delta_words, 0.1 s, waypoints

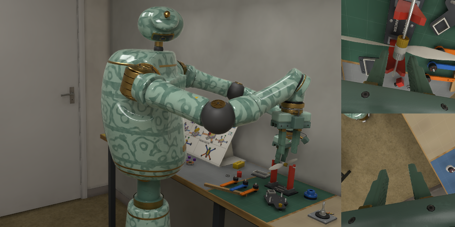R 377 315 1057, 0 100 0, 97 0 25, 34. L 507 500 1504, -9 99 13, -81 0 -58, 32. Base. Camera 1483, 1 20 98, 100 -3 0

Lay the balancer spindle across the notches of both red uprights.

R down 1 tipaway 0 L left 2 up 51 away 2 B500500500
